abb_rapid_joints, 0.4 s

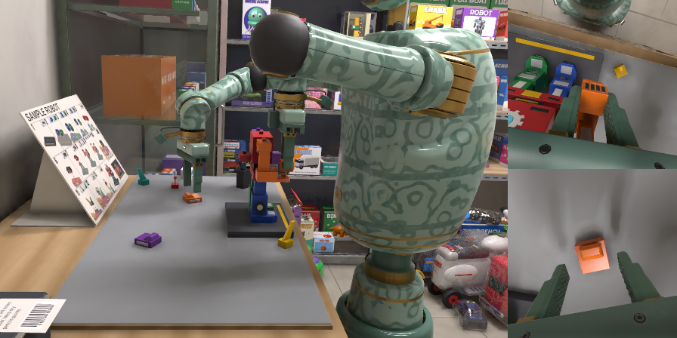R joints 91 32 -102 89 -121 89 4, 511 -167 57, 0 0 -100, 45 -89 0, 58. L joints 107 23 -96 132 -114 99 -100, 290 57 183, 0 0 -100, -3 100 0, 27. Torso joints 354. Base. Camera 436 1020 416, -7 -97 -25, -100 6 5
T_ROB_R: MoveAbsJ [90.7,32.4,-101.8,88.5,-120.6,89.4,4.1], vmax, fine, tool0;
T_ROB_R: g_MoveTo 57.9;
T_ROB_L: MoveAbsJ [107.0,23.0,-95.8,132.2,-113.6,98.8,-100.4], vmax, fine, tool0;
T_ROB_L: g_MoveTo 27.2;
Set_torso [353.8];
Set_base [0.0,0.0,0.0];

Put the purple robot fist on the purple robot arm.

T_ROB_R: MoveAbsJ [90.7,32.5,-101.8,88.6,-120.7,89.4,4.0], vmax, fine, tool0;
T_ROB_L: MoveAbsJ [106.8,23.1,-96.2,131.6,-113.8,98.5,-100.9], vmax, fine, tool0;
T_ROB_L: g_MoveTo 0.4;
Set_base [-0.1,0.0,0.0];
